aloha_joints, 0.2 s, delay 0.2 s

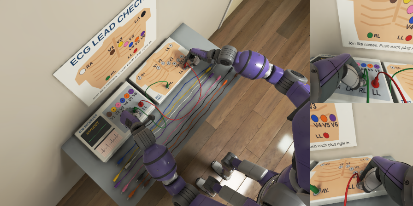R joints 53 42 -30 87 46 -47 56, 617 -235 61, 20 56 -80, 93 -37 -2, 0, tips 15 35 124, 16 55 126, 7 45 63, -10 44 56. L joints 53 13 -16 86 21 -60 49, 652 118 75, 23 -54 -81, -93 -37 -2, 0, tips 15 -37 124, 17 -56 125, 7 -45 63, -10 -43 56. Torso joints 452. Base. Camera 401 243 1054, 20 -21 -96, -75 -66 -1
[0.928, 0.234, -0.273, 1.493, 0.360, -1.050, 0.857, 0.00, 0.015, -0.037, 0.124, 0.017, -0.056, 0.125, 0.007, -0.045, 0.063, -0.010, -0.043, 0.056, 0.923, 0.739, -0.517, 1.526, 0.809, -0.825, 0.971, 0.00, 0.015, 0.035, 0.124, 0.016, 0.055, 0.126, 0.007, 0.045, 0.063, -0.010, 0.044, 0.056, 0.452, 0.000, 0.000, 0.000]

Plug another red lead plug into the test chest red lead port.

[0.919, 0.230, -0.276, 1.463, 0.360, -1.024, 0.849, 0.00, 0.018, -0.063, 0.112, 0.021, -0.031, 0.112, 0.007, -0.045, 0.063, -0.010, -0.043, 0.056, 0.911, 0.726, -0.523, 1.498, 0.806, -0.799, 0.955, 0.00, 0.019, 0.064, 0.111, 0.022, 0.026, 0.111, 0.006, 0.045, 0.063, -0.010, 0.044, 0.056, 0.451, 0.000, 0.000, 0.000]
